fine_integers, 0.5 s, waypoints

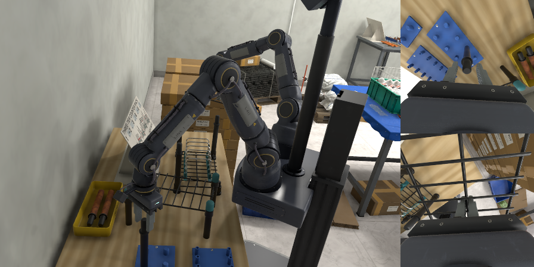R 504 -390 255, 0 0 -100, 2 -100 0, 6. L 275 576 204, 0 0 -100, 97 -25 0, 44. Base. Camera -199 1197 910, 40 -80 -45, -87 -48 8
50375,-38981,25514,-31407,-277,-22,576,27503,57629,20404,24776,19280,9,4397,0,0,0

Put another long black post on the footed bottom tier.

50348,-38967,25728,-31405,-134,-49,0,27463,57589,19506,24768,19286,42,397,23,22,-7
